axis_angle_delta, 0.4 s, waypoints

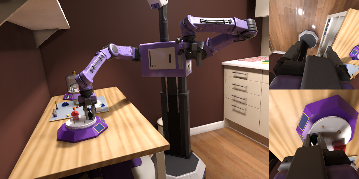R 668 -223 83, 0 0 -100, 70 -71 0, 25. L 361 250 303, 0 0 -100, 71 -71 0, 94. Base. Camera 1391 497 459, -84 -49 -24, -48 87 -10

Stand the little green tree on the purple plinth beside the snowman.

right position: 0.0 0.0 -0.5; rotation: -0.52 0.83 0.19 0.1; gripper: 0.1
left position: 0.0 0.0 0.0; rotation: 0.26 -0.35 -0.90 0.4
base: 0.0 0.0 0.0
